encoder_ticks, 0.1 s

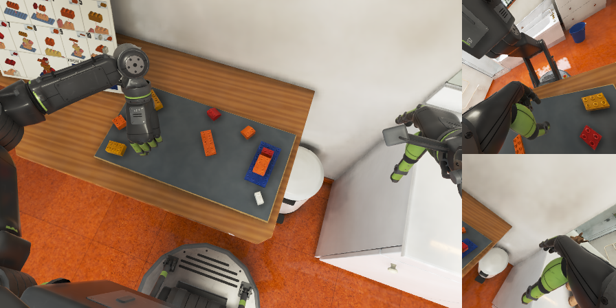R joints 73 59 -38 109 -113 100 -144, 488 -313 1063, 0 0 -100, 100 0 0, 96, tips 15 -12 123, 21 106 124, 4 106 125, -13 107 122, -28 104 102. L joints 81 44 -88 83 116 -102 -117, 418 228 850, 1 0 -100, 93 36 1, 26, tips 15 -18 124, 15 -75 125, 6 -43 74, -10 -40 66, -21 -39 59. Torso joints 355. Base. Camera 193 -85 1563, 34 12 -93, 32 -95 0
2879,2715,1620,3289,763,3189,411,96,15,-12,123,21,106,124,4,106,125,-13,107,122,-28,104,102,2967,2545,1048,2997,3369,883,713,26,15,-18,124,15,-75,125,6,-43,74,-10,-40,66,-21,-39,59,355,0,0,2048

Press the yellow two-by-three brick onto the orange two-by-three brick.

2878,2715,1620,3289,763,3189,411,96,15,-12,123,21,106,124,4,106,125,-13,107,122,-28,104,102,2963,2592,1034,3001,3317,825,574,26,15,-18,124,15,-75,125,6,-43,74,-10,-40,66,-21,-39,59,356,0,0,2048
